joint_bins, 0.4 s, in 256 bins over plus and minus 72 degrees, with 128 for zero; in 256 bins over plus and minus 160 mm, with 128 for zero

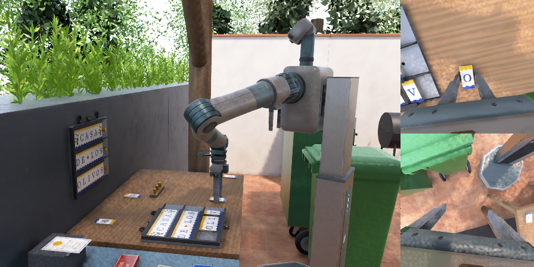R joints 90 88 -94 142 -93 87 -126, 345 -415 1036, 0 0 -100, 0 100 0, 128. L joints 61 72 -109 137 47 -67 -86, 308 350 815, 0 0 -100, 32 -95 0, 45. Torso joints 798. Base. Camera -401 1556 1367, 55 -82 -18, -83 -56 1

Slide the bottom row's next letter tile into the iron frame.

128 128 128 128 128 128 128 255 128 128 128 128 128 128 128 11 128 128 128 128
